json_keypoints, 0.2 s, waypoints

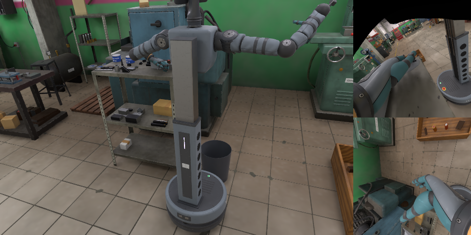R 371 -496 1259, 69 70 -19, 25 -47 -85, 96, tips 15 -12 123, 21 106 124, 4 106 125, -13 107 122, -28 104 102. L 290 361 969, -18 -33 -93, -5 94 -33, 0, tips 64 -96 80, 23 -80 105, 5 -84 111, -14 -78 106, -32 -69 91. Camera -1166 -480 1510, 78 40 -48, 42 -90 -6
{"right": {"points": [288.7, -580.3, 1281.3, 356.6, -468.8, 1307.9, 385.3, -523.1, 1209.5], "thumb": [14.9, -12.0, 123.1], "index": [21.1, 105.6, 124.2], "middle": [3.9, 106.3, 125.3], "ring": [-12.5, 106.7, 121.6], "little": [-28.2, 104.4, 102.2]}, "left": {"points": [312.5, 400.6, 1080.3, 289.8, 370.2, 966.0, 290.9, 351.3, 972.6], "thumb": [64.3, -96.0, 79.8], "index": [23.0, -80.4, 104.7], "middle": [4.5, -83.8, 111.4], "ring": [-13.5, -78.1, 105.7], "little": [-32.0, -68.5, 91.3]}}

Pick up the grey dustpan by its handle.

{"right": {"points": [290.3, -580.7, 1282.1, 357.4, -468.4, 1307.4, 386.4, -523.5, 1209.5]}, "left": {"points": [312.2, 406.7, 1079.3, 289.5, 376.5, 965.0, 290.5, 357.6, 971.5], "thumb": [64.1, -96.0, 80.0], "index": [23.0, -80.3, 104.6], "middle": [4.5, -83.7, 111.4], "ring": [-13.6, -77.9, 105.6], "little": [-32.0, -68.4, 91.2]}}
